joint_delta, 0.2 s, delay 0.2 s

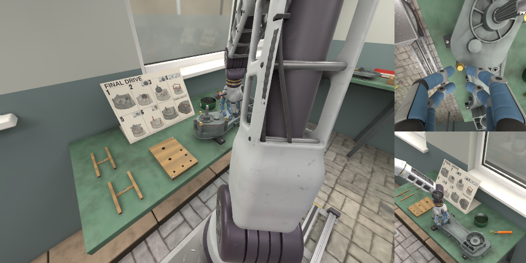R joints 44 14 116 -6 47 -28, 631 -339 131, -2 -10 -100, 98 -20 0, 20, tips 18 -18 146, 18 18 147, -18 18 147, -18 -18 146. Torso joints 328. Base. Head -39 40. Camera 303 136 490, 59 -48 -64, -63 -77 0

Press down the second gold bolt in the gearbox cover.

R498504506495487507499t500499500i500500500m500500500r500500500 B500500500
